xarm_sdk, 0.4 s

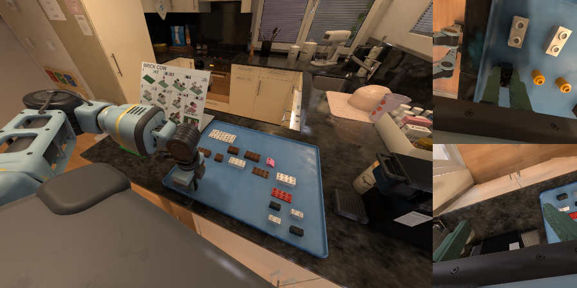R 289 -286 1168, 0 0 -100, 0 100 0, 110. L 347 247 934, 0 1 -100, 99 13 0, 14. Base. Head 30 43. Camera 151 41 1384, 64 36 -68, 49 -87 0
right.set_servo_cartesian([288.9, -285.6, 1168.2, 180.0, 0.1, 180.0])
right.set_gripper_position(850)
left.set_servo_cartesian([346.7, 247.3, 933.7, 180.0, -0.4, 97.7])
left.set_gripper_position(111)
base.move(0.0, 0.0, 0.0)
head.move(29.7, 43.0)

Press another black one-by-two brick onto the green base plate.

left.set_servo_cartesian([348.3, 266.7, 975.7, 179.9, -0.4, 97.7])
left.set_gripper_position(57)
base.move(0.0, 0.1, 0.0)
